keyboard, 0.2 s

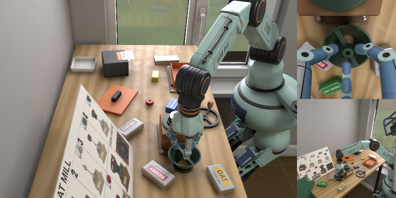R 130 715 715, 0 100 1, 88 0 -47, 35, tips 0 -25 147, 22 13 146, -22 13 147. Base. Camera 792, 2 59 81, 100 -3 0

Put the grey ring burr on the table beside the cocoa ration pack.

> d1 r41 s1 z31 thumb 0 -14 0 index 12 7 0 middle -12 6 0
